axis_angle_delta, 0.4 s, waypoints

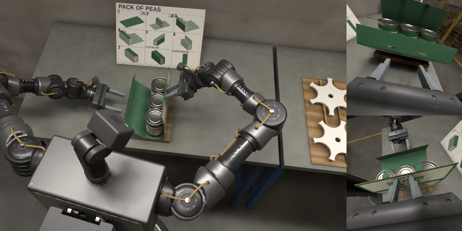R 542 -75 1070, -12 70 -71, 99 17 0, 27. L 506 136 949, 16 -93 -33, -99 -17 0, 73. Base. Camera -238 -262 2227, 50 10 -86, 27 -96 4

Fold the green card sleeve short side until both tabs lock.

right position: -0.2 1.2 -0.3
left position: 0.7 -4.7 1.4; rotation: 0.43 -0.45 0.78 0.2
